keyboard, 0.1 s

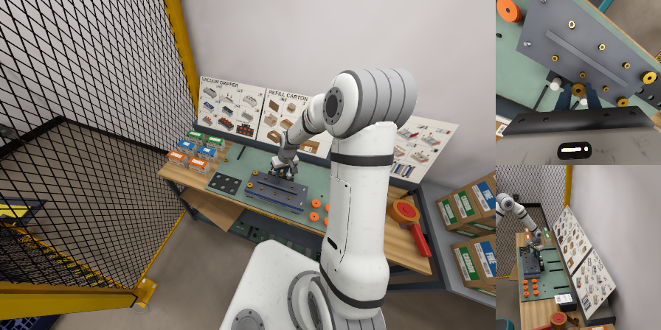R 161 659 463, 0 100 0, -96 0 -28, 27. Base. Camera 1574, 0 79 62, 100 0 0

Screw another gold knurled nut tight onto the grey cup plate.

> d21 s9 q3 x26
